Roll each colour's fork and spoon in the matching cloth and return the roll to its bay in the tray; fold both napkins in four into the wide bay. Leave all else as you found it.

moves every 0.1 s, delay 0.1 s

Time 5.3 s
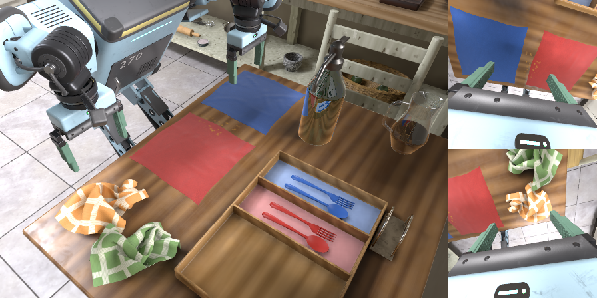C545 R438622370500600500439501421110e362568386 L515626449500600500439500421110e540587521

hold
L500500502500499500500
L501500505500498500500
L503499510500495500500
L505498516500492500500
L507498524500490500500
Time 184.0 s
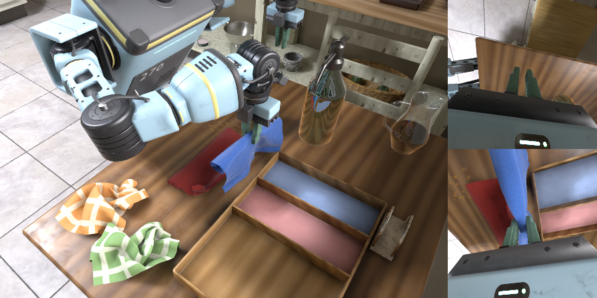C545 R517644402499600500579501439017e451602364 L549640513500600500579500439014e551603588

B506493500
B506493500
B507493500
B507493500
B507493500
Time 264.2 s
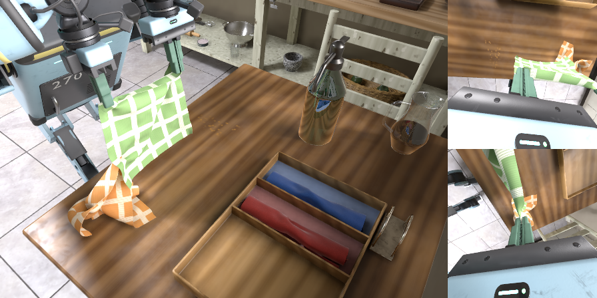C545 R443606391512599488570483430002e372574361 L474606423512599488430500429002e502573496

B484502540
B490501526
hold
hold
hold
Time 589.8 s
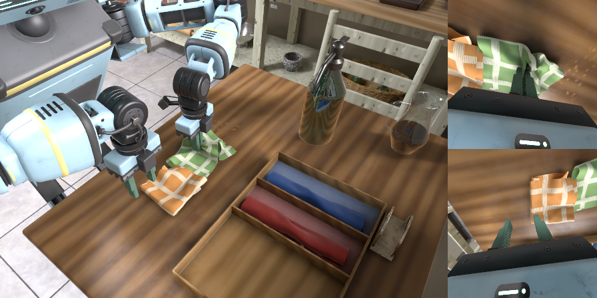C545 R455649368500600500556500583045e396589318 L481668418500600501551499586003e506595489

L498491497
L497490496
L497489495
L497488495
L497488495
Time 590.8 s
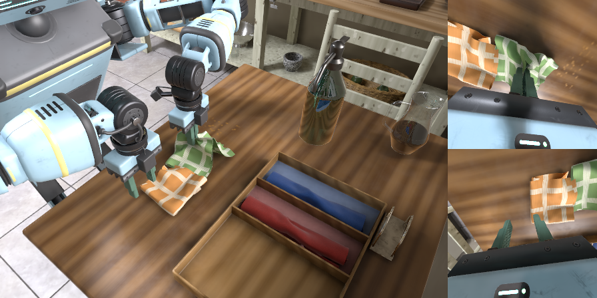C545 R455649368500600500556500583045e396589318 L479658414500600501551499586003e505591485

hold
hold
hold
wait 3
R501501501 L500500500499500501500
R503503502500501500503 L500500500498501502500
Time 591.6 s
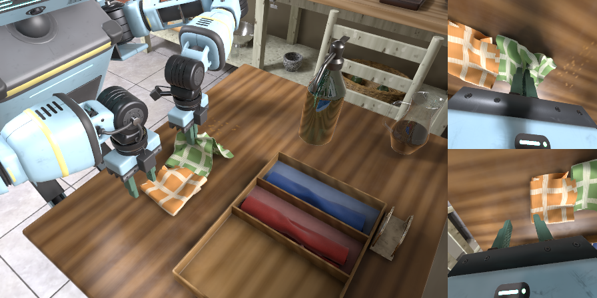C545 R455649368500600500556500583045e396589318 L479658413500600501551499586003e505589485

R505505503 L500501501496501502500
R506508504499502500500 L501502501494500503500
R508511505499504500500 L501502501492500505500
R510513506500504500500 L501502501491501506500
R510514506500504500500 L501503501490501506500
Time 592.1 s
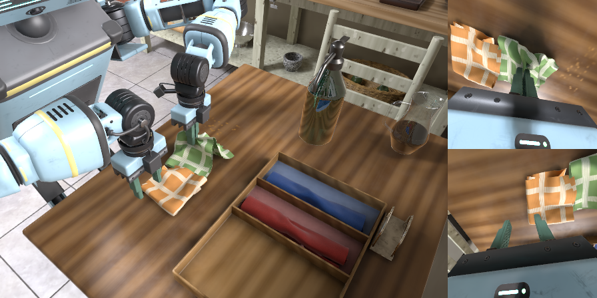C545 R458652370500600499559501581048e399591320 L479659414494599492551510585003e505592491

R509516506500504499503 L500503501490501506500
R508516506500503499500 L500502501490500506500
R507515505 L501502501492500505500
R505513503e506503505 L501502501493500504500
R502511501e504503503 L500502501495500503500
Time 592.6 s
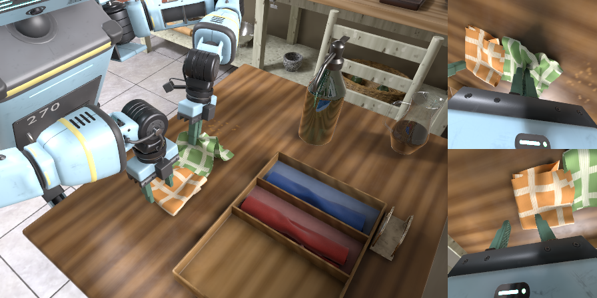C545 R462661374500600500564500577051e404596323 L479660414484595474550531581003e504599504

R501508501e502504501 L500501501497500502500e498502509
R500505500 L500500500498500502500e499499506
hold
R500501500
hold
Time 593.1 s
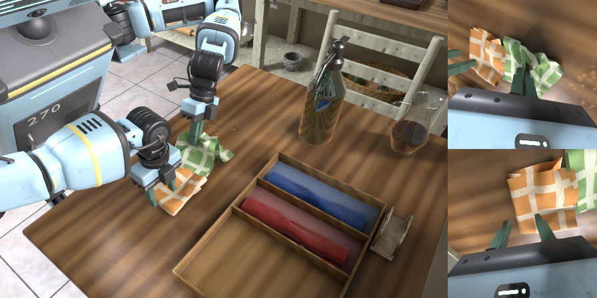C545 R463665374500600500563500577051e405598324 L479660415480593469548537579003e503600508

hold
hold
R500501500
R500503500
R500506500
R500509500
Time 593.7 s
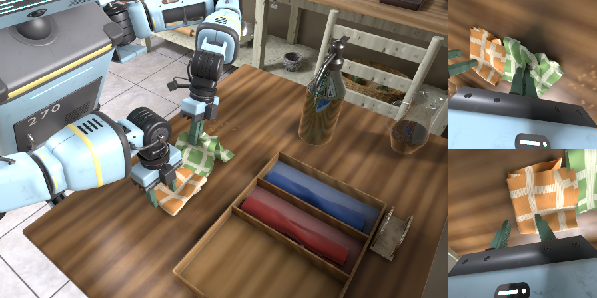C545 R463665374500600500563500577051e405598324 L479660415480593469548537579003e503600508

R499511500
R499510500
R500507500
R501504500
R500502500
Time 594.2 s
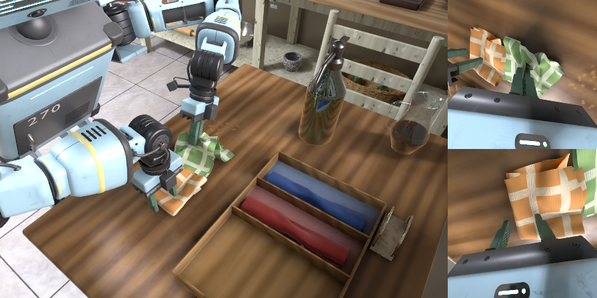C545 R463670374500600500564500577051e406601324 L479660415480593469548537579003e503600508

hold
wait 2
R500501500
R500502500
R500503500
R500503500
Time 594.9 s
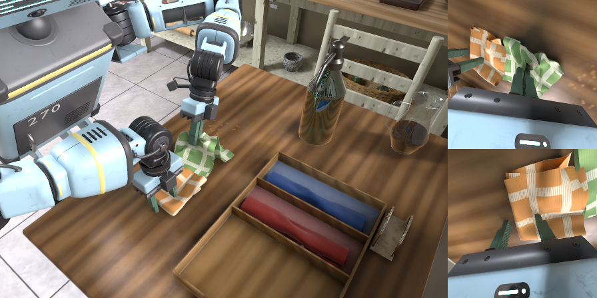C545 R463671374500600500564500577051e406602324 L479660415480593469548537579003e503600508

R500503500
R500504500
hold
hold
R500504500499500501494
R501503501
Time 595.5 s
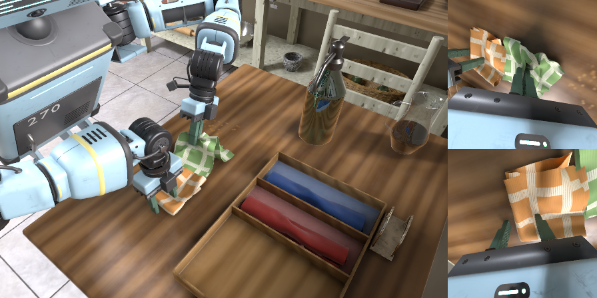C545 R463672374501600500564499577051e406602324 L479660415480593469548537579003e503600508

R502503502499500501493
R502503502
R501503502500500501492
R502503503
R502503502499500500494
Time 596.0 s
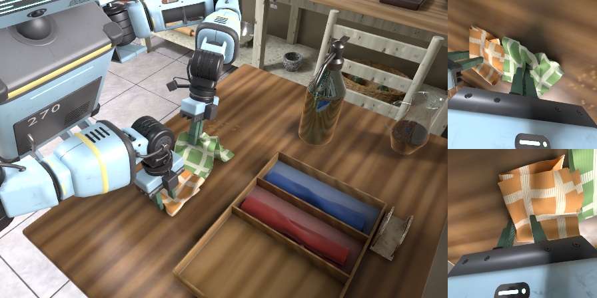C545 R464671375500600500564500577030e407602325 L479660415480593469548537579003e503600508

R502504503
R502503502500500501494
R502503502500500501500
R502504502499500500493
R502504503
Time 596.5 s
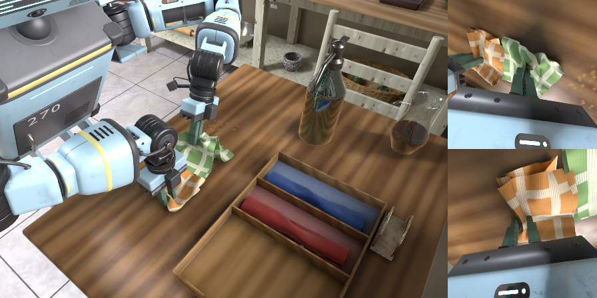C545 R465671376500600500564500577018e408603326 L479660415480593469548537579003e503600508

R502503503500500500496
R502503503
R502503503
R502503503
R502504502
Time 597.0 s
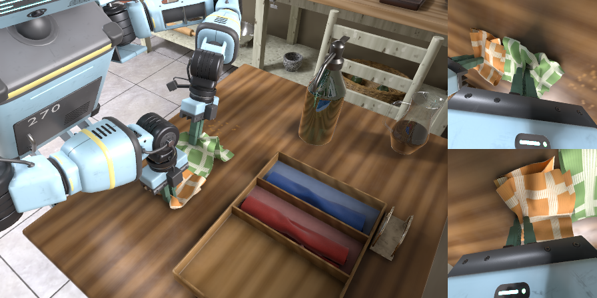C545 R466671378501600500564500577007e409603327 L479660415480593469548537579003e503600507

hold
R501503501
hold
hold
hold
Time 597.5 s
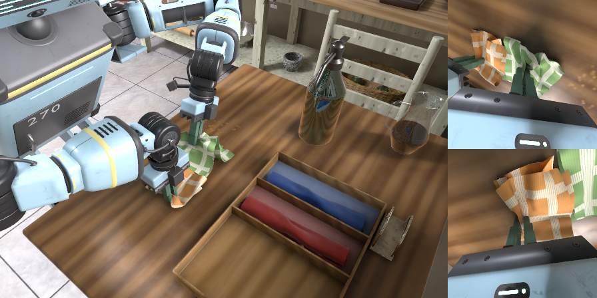C545 R467671378500600500564500577007e410603328 L479660415480593469548537579003e503600508

R500503500500500501500
R500502500
R500501500
R500501500500501500500
R500501500500501500495
hold
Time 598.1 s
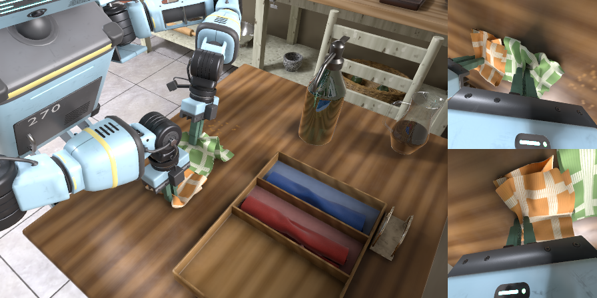C545 R467671378500600500564501577007e410603328 L479660415480593469548537579003e503600508

hold
hold
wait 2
R500499501501500500500
R500498501501500499500 L500499500
R500496500502500498500 L500496499
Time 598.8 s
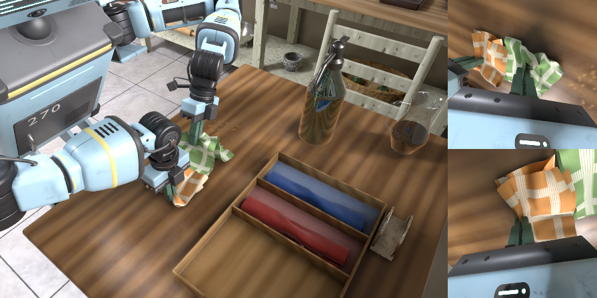C545 R467671378500600500565500576003e410603328 L479660415480593469548537579003e503600508

R500492500503500497500 L500494499
R499489500504500497500 L500493499
R499488500505499496500 L500492499
R499487500505500496500e490495491 L500491499
R499486501505500496500e490492492 L499491499
